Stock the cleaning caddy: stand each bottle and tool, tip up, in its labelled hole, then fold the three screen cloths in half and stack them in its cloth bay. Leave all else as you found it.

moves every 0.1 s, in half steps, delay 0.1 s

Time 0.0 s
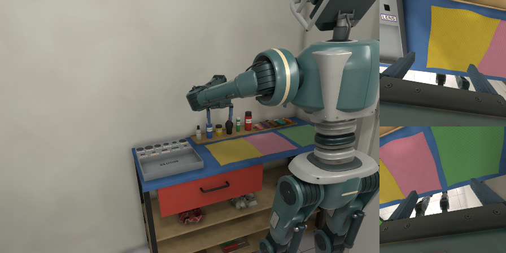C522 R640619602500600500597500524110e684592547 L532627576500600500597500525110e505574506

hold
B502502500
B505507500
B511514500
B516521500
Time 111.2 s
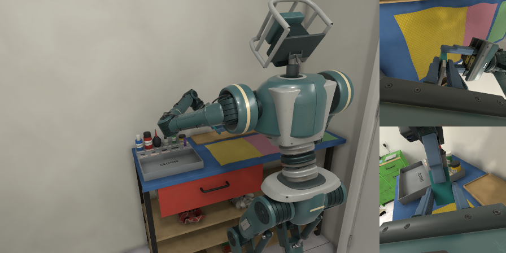C522 R527640583403526502503500600037e648643553 L527637584557582499582443499017e472603514

L500500500500500500497
hold
L500500500500500500497
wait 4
R500500500500500500519
hold
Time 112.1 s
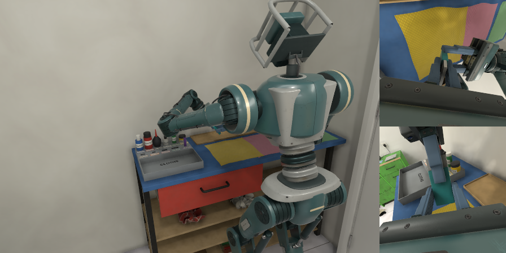C522 R527640583403526502503500600037e648643553 L526637584557582499582443499012e472603514

hold
hold
hold
hold
R513496500 L493490499
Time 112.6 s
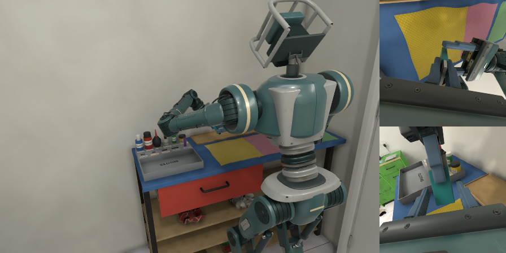C522 R527640583403526502503500600056e648643553 L526637584557582499582443499012e472603514

R528492500 L484478500
R547490505500502497500 L474472497503506503500
R561490511498506496500 L468474492505514507500
R570494528494512492500 L466480488505520509500
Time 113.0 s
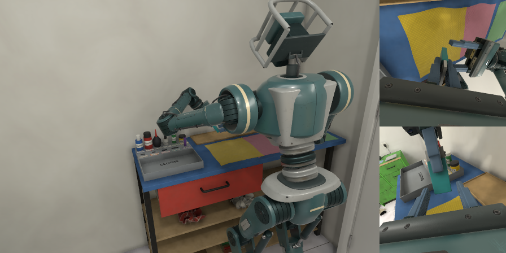C522 R533639584404526503503500600056e653642553 L523634583556583499583444497012e471601513

R574498545490518487500e548490495 L467488483507524511500
R575502554487520484500e544488497 L469496485507526511500
R574504555487522484500 L471498484508526512500
R574504558488524483500 L471498484508526512500
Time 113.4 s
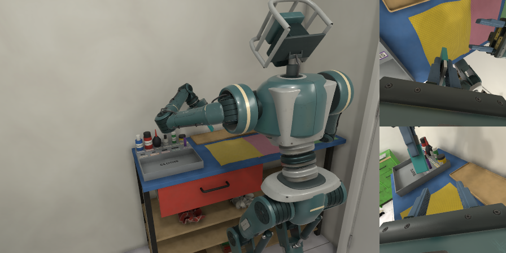C522 R548638592407535512515506599056e664640552 L516631580550587494585450480012e470598513

R574504558488524483500 L471498484508524509500
R575504556488522483500 L471498484507524511500
R575504556488522483500 L471498484508526512500
R575504556488522483500 L471498484508526512500
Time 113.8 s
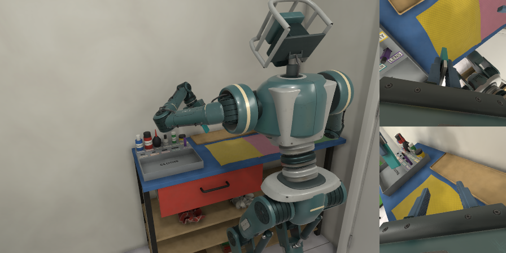C522 R564639604415548524533512594056e672636553 L510630577541591491583459462012e468596511

R574504555488524483500 L471498484507524511500
R566508552487524484500 L471498484507524511500
R557510547487524484497 L470498486508526512500
R545512542488522483497 L470498486508526512500e489484486
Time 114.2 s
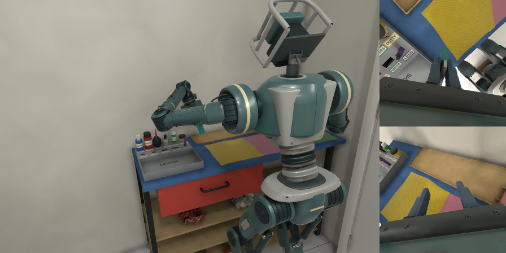C522 R580640616427560532550515585056e678630555 L504630574532594490577468445012e466595509

R536516538488522483500 L470496486508526509500
R529520534488524483500 L473496486508526509500
R526520531488524483500 L473498486508524512500
R524518530488522483500 L470498486508524512500
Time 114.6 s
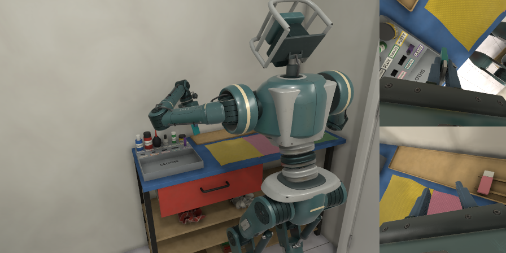C522 R588644624441571537565515574053e677628559 L498629571522597491567478429012e464592506

R523520529488522483497 L468498489507524511500
R523520529488522483500 L464498491507526511500
R523520529487524484500 L459500493507526511500
R524518527487524484500 L452502499510524510500
